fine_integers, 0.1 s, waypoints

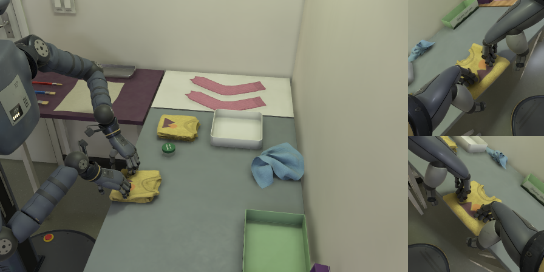R 376 9 27, -13 16 -98, 94 35 -7, 56, tips 15 11 124, 21 82 125, 4 83 126, -13 83 122, -28 85 109. L 376 113 30, -14 -16 -98, -93 35 8, 56, tips 15 -11 124, 21 -82 125, 5 -82 125, -13 -83 121, -28 -85 109. Base. Camera 804 -962 1042, -8 79 -60, 99 11 1
37593,933,2738,-16852,-24078,-848,5607,1490,1137,12431,2117,8203,12514,363,8285,12580,-1270,8332,12225,-2787,8483,10909,37604,11272,3031,16800,-24050,708,5584,1473,-1127,12433,2098,-8211,12513,452,-8211,12521,-1256,-8274,12146,-2762,-8480,10932,0,0,0

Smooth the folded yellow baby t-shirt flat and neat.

35285,871,2671,-16794,-23998,-717,5570,1498,1147,12433,2114,8220,12515,362,8241,12523,-1270,8232,12125,-2747,8411,10917,35353,11342,3030,16783,-24044,675,5552,1491,-1166,12433,2095,-8230,12514,370,-8233,12530,-1257,-8247,12146,-2761,-8476,10935,-57,0,1
